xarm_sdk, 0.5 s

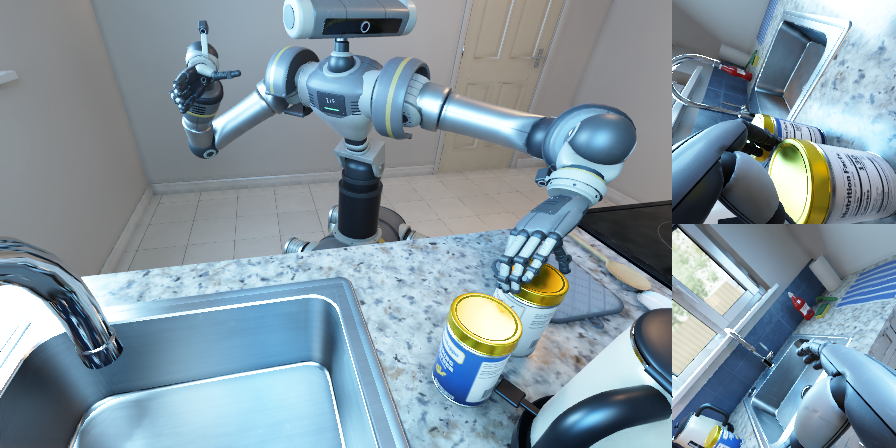R 551 -74 1202, 8 99 -12, 98 -10 -17, 81, tips 13 -31 89, 18 110 89, 3 110 91, -11 111 88, -26 105 71. L 572 563 1035, 28 31 -91, -78 62 -3, 81, tips 14 17 100, 18 -93 102, 3 -96 102, -11 -97 99, -23 -93 82. Camera 1014 513 1343, -71 -44 -55, -54 84 2
right.set_servo_cartesian([550.6, -73.6, 1202.3, -124.1, -77.8, 28.8])
right.set_gripper_position(850)
right.move_thumb(13.1, -30.9, 88.6)
right.move_index(17.6, 110.4, 89.2)
right.move_middle(3.2, 110.4, 90.8)
right.move_ring(-10.7, 110.9, 87.9)
right.move_little(-25.7, 104.6, 70.6)
left.set_servo_cartesian([572.4, 563.3, 1035.1, -178.3, 24.8, -127.9])
left.set_gripper_position(850)
left.move_thumb(13.5, 16.8, 99.8)
left.move_index(17.5, -93.2, 102.5)
left.move_middle(3.4, -96.0, 101.9)
left.move_ring(-10.6, -96.6, 98.6)
left.move_little(-23.5, -93.1, 82.1)

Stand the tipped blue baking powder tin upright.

right.set_servo_cartesian([550.5, -74.0, 1202.3, -124.2, -77.8, 28.8])
right.move_thumb(12.4, -30.9, 88.7)
right.move_index(17.6, 110.3, 89.3)
right.move_middle(3.2, 110.4, 90.7)
right.move_ring(-10.6, 110.9, 88.1)
right.move_little(-25.5, 104.8, 69.4)
left.set_servo_cartesian([619.4, 544.4, 1082.1, -177.5, 26.8, -130.9])
left.move_thumb(12.6, 20.0, 97.9)
left.move_index(17.5, -98.2, 98.5)
left.move_middle(3.4, -98.4, 99.7)
left.move_ring(-10.7, -99.0, 97.4)
left.move_little(-23.2, -95.7, 79.3)
